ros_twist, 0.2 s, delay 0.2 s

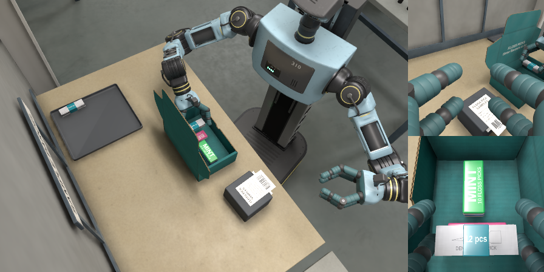R 468 -110 101, 18 63 -76, 96 -27 0, 71, tips 19 -44 131, 19 43 131, -19 44 131, -19 -44 131. L 468 338 316, 54 -81 -24, -82 -57 8, 24, tips 19 20 131, 19 -20 131, -19 -20 131, -19 20 131. Base. Camera 938 280 1133, -39 -29 -87, -66 75 5

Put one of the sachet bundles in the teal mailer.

right_twist: {linear: {x: -0.002, y: 0.008, z: -0.067}, angular: {x: -0.06, y: 0.02, z: 0.00}}
right_gripper: {position: 0.071}
right_thumb: {thumb_x: 0.000, thumb_y: 0.000, thumb_z: 0.000}
right_index: {index_x: 0.000, index_y: 0.000, index_z: 0.000}
right_middle: {middle_x: 0.000, middle_y: 0.000, middle_z: 0.000}
right_ring: {ring_x: 0.000, ring_y: 0.000, ring_z: 0.000}
left_twist: {linear: {x: 0.000, y: 0.000, z: 0.000}, angular: {x: 0.00, y: 0.00, z: 0.00}}
left_gripper: {position: 0.024}
left_thumb: {thumb_x: 0.000, thumb_y: 0.000, thumb_z: 0.000}
left_index: {index_x: 0.000, index_y: 0.000, index_z: 0.000}
left_middle: {middle_x: 0.000, middle_y: 0.000, middle_z: 0.000}
left_ring: {ring_x: 0.000, ring_y: 0.000, ring_z: 0.000}
cmd_vel: {linear: {x: 0.000, y: 0.000}, angular: {z: 0.00}}
